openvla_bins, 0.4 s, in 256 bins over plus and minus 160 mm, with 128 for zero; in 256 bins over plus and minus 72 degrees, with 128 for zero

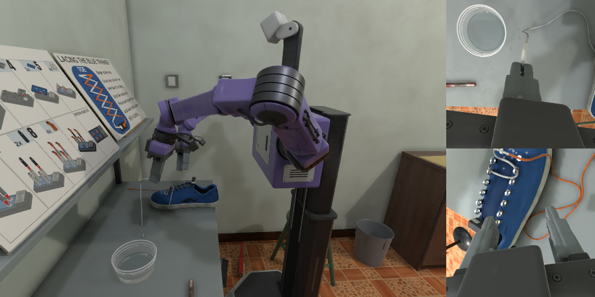R -189 88 1090, -6 97 -22, -50 16 85, 60. L -208 90 725, -30 92 25, 9 -24 97, 2. Base. Camera 567, 2 -95 -31

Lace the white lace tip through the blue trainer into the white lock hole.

126 143 131 125 81 141 163 170 168 153 138 89 101 0 128 128 128
